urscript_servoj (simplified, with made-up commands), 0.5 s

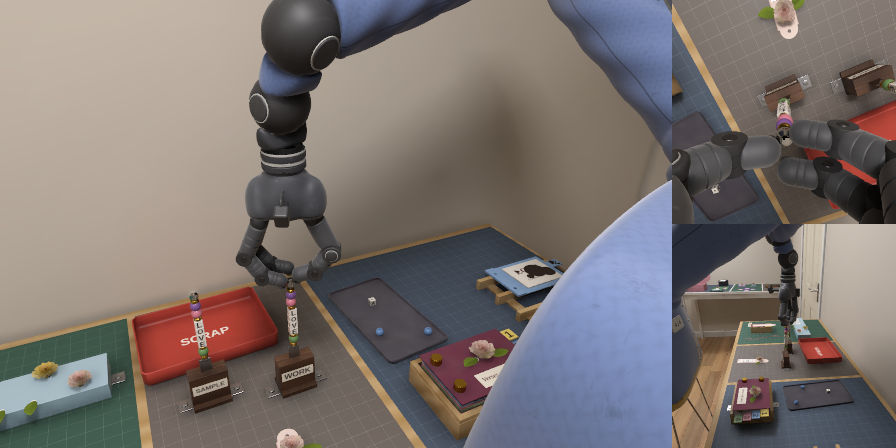R joints 124 12 -101 120 -69 27 140, 541 104 205, 0 0 -100, 51 86 0, 1, tips 0 -14 159, 15 13 161, -15 6 158. Torso joints 599. Camera -28 330 609, 78 -42 -46, -48 -88 -1
servoj([2.1678, 0.2127, -1.7645, 2.1008, -1.2129, 0.4644, 2.4466])
rq_move(253)
set_thumb([0.000, -0.014, 0.159])
set_index([0.015, 0.013, 0.161])
set_middle([-0.015, 0.006, 0.158])
set_torso([0.599])

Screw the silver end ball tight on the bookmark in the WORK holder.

servoj([2.1504, 0.2175, -1.7462, 2.1033, -1.2345, 0.4608, 2.6506])
rq_move(245)
set_thumb([0.000, -0.017, 0.159])
set_index([0.015, 0.016, 0.161])
set_middle([-0.015, 0.009, 0.158])
